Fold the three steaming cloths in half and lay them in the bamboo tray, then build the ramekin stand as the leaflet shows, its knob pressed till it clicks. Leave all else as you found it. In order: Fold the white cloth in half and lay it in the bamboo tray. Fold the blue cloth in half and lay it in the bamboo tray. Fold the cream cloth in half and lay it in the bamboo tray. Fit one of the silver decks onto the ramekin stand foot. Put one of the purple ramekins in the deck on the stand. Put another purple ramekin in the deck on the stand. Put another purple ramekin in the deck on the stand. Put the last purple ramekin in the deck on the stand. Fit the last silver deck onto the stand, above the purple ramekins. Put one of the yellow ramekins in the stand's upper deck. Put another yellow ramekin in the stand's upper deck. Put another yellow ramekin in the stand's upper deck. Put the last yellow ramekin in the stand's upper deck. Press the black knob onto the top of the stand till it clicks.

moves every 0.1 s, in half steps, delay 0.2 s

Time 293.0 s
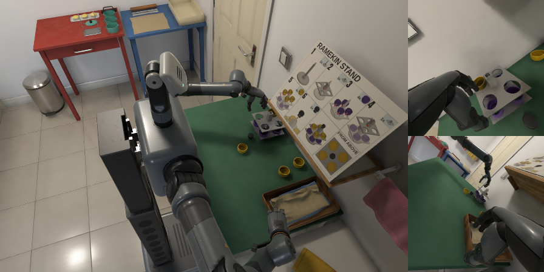C550 R565763353513597523509476597058t517510624i527584625m506584624r484584621e511660279 L565749510509599490404506474061t517492624i527415625m506415625r484414621e450718511

L457506462501504502500
L473506453
L489508445501502502500t500501500r500499500
L501508438501504502500
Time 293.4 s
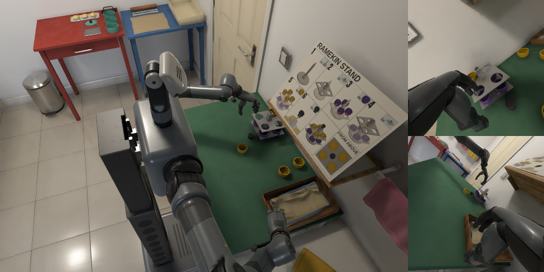C550 R564763353513597523509476597058t517510624i527584625m506584624r484584621e511660279 L554750502508599491403506477062t517492624i527414625m506414625r484414621e438718509

L512508433500504500500
L515510431500504500500
L517508430500504500500i500499500m500499500
L515508431500504500500
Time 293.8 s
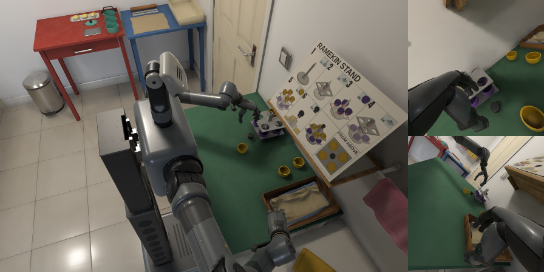C550 R565763353513597523509476597058t517510624i527584625m506584624r484584621e511660279 L555752488507599491402505479063t516493624i527414625m506414625r484414621e439722507

L518508432
L518510432498504501500
L519512433t500501500r500499500
L522512434499504498500
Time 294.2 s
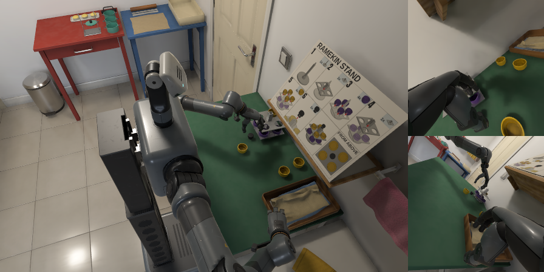C550 R565763353513597523509476597058t517510624i527584625m506584624r484584621e511660279 L558754473507599491402505481063t516493624i527413625m506413625r484413621e446727503

L525512437
L532516440500502500500
L535518443500504500500
L538520444
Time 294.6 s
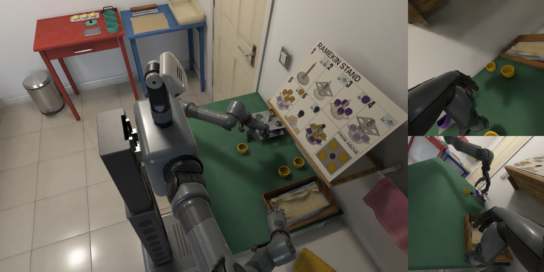C550 R565763353513597523509476597058t517510624i527584625m506584624r484584621e511660279 L563757459507599491402505483064t516494624i527413625m506413625r484413621e455732498

L540520447500502500500
L543522448500504500500
L542522446
L543520448499502498500e546504471
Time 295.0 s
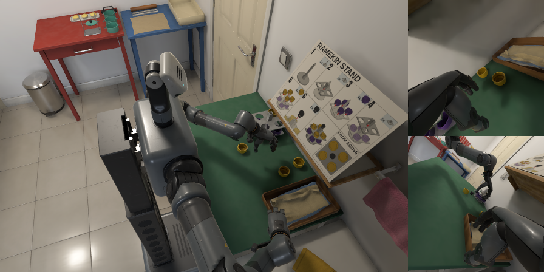C550 R565763353513597523509476597058t517510624i527584625m506584624r484584621e511660279 L572761447506599491401505486064t516494624i527413625m506413625r484413621e466736491

L543520448499502498500i500499500m500499500e546500471
L544522452
L550520458500502500500
L556518468
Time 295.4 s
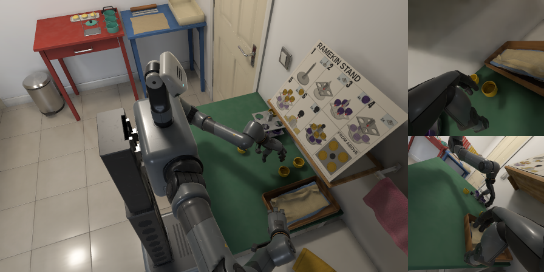C550 R565763353513597523509476597058t517510624i527584625m506584624r484584621e511660279 L581766435506599490401505488065t516494624i527413625m506413625r484413621e476737484

L553516476
L540512486
L526506493
L512502498
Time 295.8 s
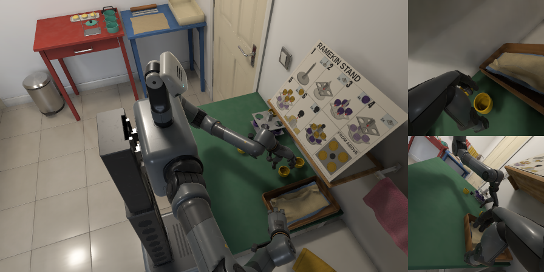C550 R565763353513597523509476597058t517510624i527584625m506584624r484584621e511660279 L593770429505599490401504489065t516494624i527412625m506412625r484413621e487735477

hold
hold
L499502503
L499508503
L499516503
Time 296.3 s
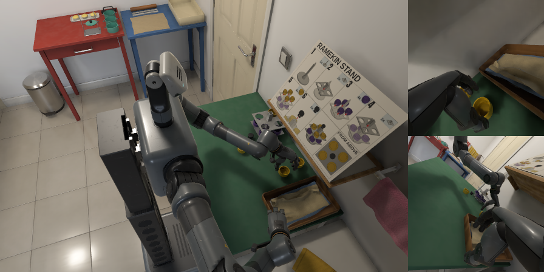C550 R565763353513597523509476597058t517510624i527584625m506584624r484584621e511660279 L595771428506599490401505489065t516494624i527412625m506412625r484413621e490735475

L501520502
L500522500
L500522500
L498518501
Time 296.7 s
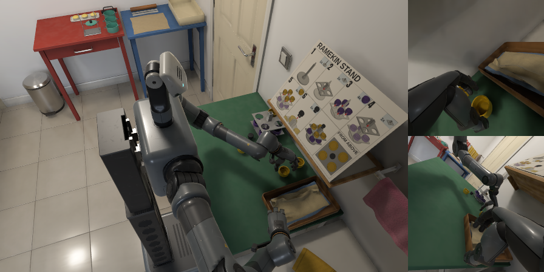C550 R565763353513597523509476597058t517510624i527584625m506584624r484584621e511660279 L595774429506599490401505489065t516494624i527412625m506412625r484413621e489735475

L500512500
hold
hold
Lt500498500i500503500m500503500r500503500
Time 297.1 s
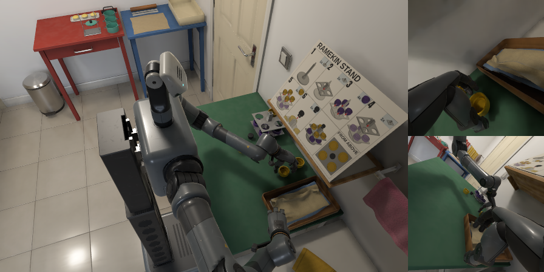C550 R565763353513597523509476597058t517510624i527584625m506584624r484584621e511660279 L595777428506599490401505489065t516494624i527412625m506412625r484413621e488736474

Li500502500m500501500
Lt501494500i500504500m500502500r500503500
Lt500498500i500502500m500503500
Lt500497500i500503500m500502500
Lt500501500i500501500m500502500
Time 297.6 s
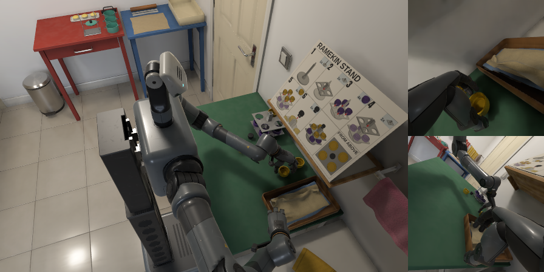C550 R565763353513597523509476597058t517510624i527584625m506584624r484584621e511660279 L595778428506599490401505489061t517491624i527415625m506414625r484415621e488736474

Lt500499500i500503500m500503500r500503500
Lt500498500i500502500m500501500
Lt500493500i500504500m500502500
Lt500500499i500501500
Lt500496500i500503500m500503500r500502500
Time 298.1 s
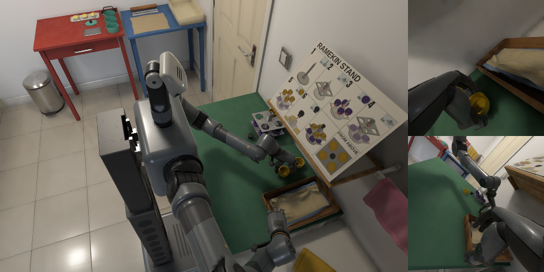C550 R565763353513597523509476597058t517510624i527584625m506584624r484584621e511660279 L595777428506599490401505489054t517489624i527419625m506417625r484418621e488736474

Lt501492499i500506499m500505499
Lr500504500
Lt501490498i499507499m500504499r501507500
Lt500489499
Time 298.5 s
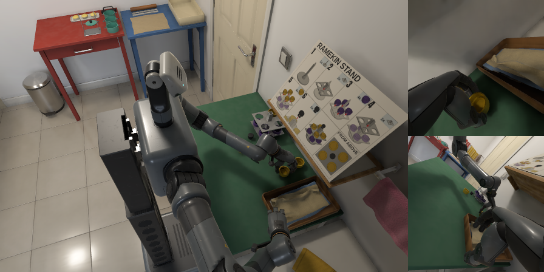C550 R565763353513597523509476597058t517510624i527584625m506584624r484584621e511660279 L595778428506599490401505489046t517484623i526422624m506421624r484420621e488736474

Lt500488499i499509500m500505500r500505500
Lr500503500
Li499509499
Lt501491499i499507499m500504499
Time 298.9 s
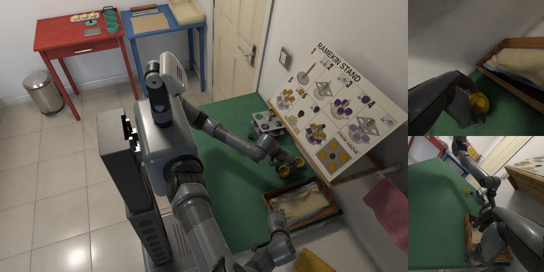C550 R565763353513597523509476597058t517510624i527584625m506584624r484584621e511660279 L595778428506599490401505489045t516483623i526422625m506422625r485427621e488736474

Lt502494499i500505499m500503499
Lt502496499i500504499m500502499
L498498501t501497500i500503500m500501500
L496492502t500497500i500502500
L494482501t500494500i500503500
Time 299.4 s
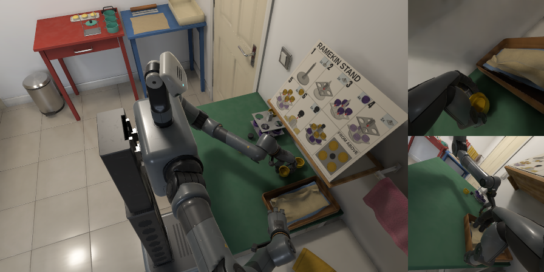C550 R565763353513597523509476597058t517510624i527584625m506584624r484584621e511660279 L595777428506599490401505489046t517485623i526423625m506422624r485428621e488736474

L488466504m500502500
L484454508t501493499i500504499r500501500
L476456519500502500500t501494499e486496530
L471464531500506500500t501495500i500504500
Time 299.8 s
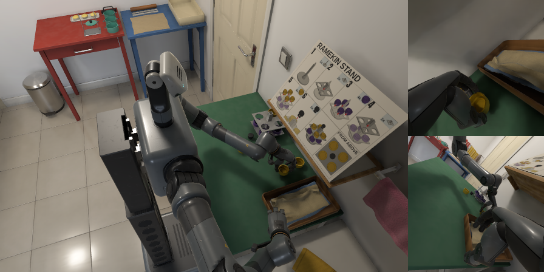C550 R565763353513597523509476597058t517510624i527584625m506584624r484584621e511660279 L594774429506599490401505489046t517485624i526423625m506422625r485428621e488736475

L467470540500506500500t500496500
L464474547500506500500t500495500
L464476547500508500500
L464476548500508500500t500496500i500502500
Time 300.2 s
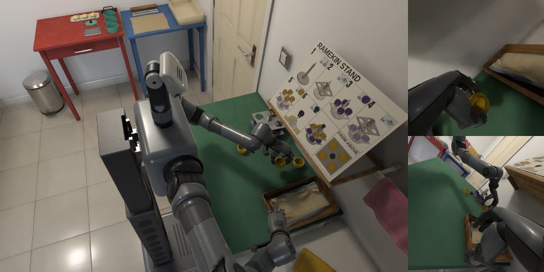C550 R565763353513597523509476597058t517510624i527584625m506584624r484584621e511660279 L588765435506599490401506491046t517485624i526423625m506422625r485429621e483735483

L464476548499508503500t500497500
L464476548499508503500m500501500
L466478547500506500500t501498500
L467478549500506500500
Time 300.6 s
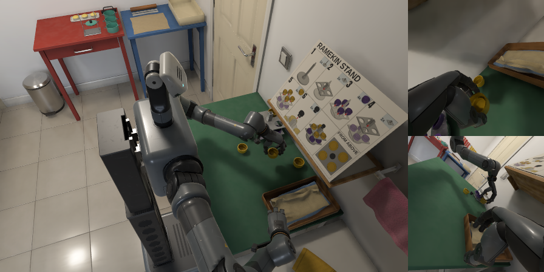C550 R565763353513597523509476597058t517510624i527584625m506584624r484584621e511660279 L580760446506599490400506497046t517485624i526423625m506422625r485429621e474733491

L475480552501508502500
L484482556501508502500
L493484560500506500500e480470535
L501488561500506500500t500498499
